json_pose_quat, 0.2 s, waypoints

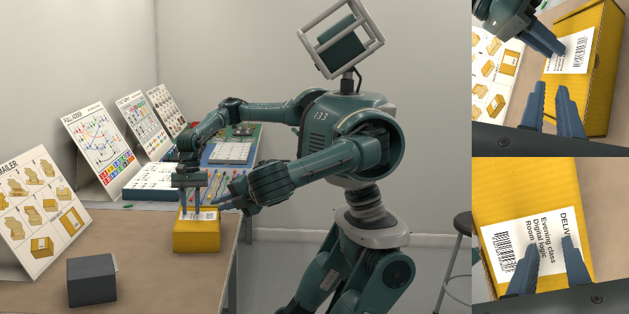R 465 -127 82, 0 24 -97, 99 -13 -3, 28. L 385 -30 133, 68 -59 -43, -50 6 -87, 14. Base. Camera 560 1408 656, -15 -96 -25, -99 15 0
{"right": {"position": [0.465, -0.127, 0.082], "rotation": [0.090, -0.747, -0.654, -0.082], "gripper": 0.028}, "left": {"position": [0.385, -0.030, 0.133], "rotation": [0.151, -0.458, 0.712, -0.510], "gripper": 0.014}, "base": [0.000, 0.000, 0.000]}

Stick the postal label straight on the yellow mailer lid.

{"right": {"position": [0.450, -0.125, 0.089], "rotation": [0.092, -0.747, -0.654, -0.080]}, "left": {"position": [0.418, 0.019, 0.136], "rotation": [0.154, -0.455, 0.713, -0.510], "gripper": 0.054}, "base": [0.001, 0.000, 0.000]}
